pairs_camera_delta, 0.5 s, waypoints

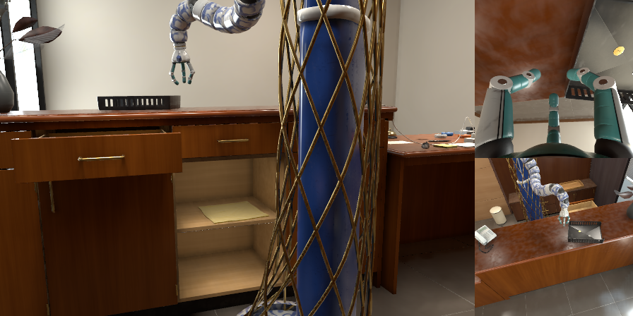R -262 -374 1860, 6 94 34, -88 -11 45, 49, tips 0 -33 147, 28 16 147, -28 16 147. Camera 1012, -1 -99 -16

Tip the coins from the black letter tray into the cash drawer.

position x=-125 y=+18 z=-67 rotation rx=+2.0 ry=+34.7 rz=+15.1 thumb thumb_x=+0 thumb_y=+0 thumb_z=+0 index index_x=+0 index_y=+0 index_z=+0 middle middle_x=+0 middle_y=+0 middle_z=+0
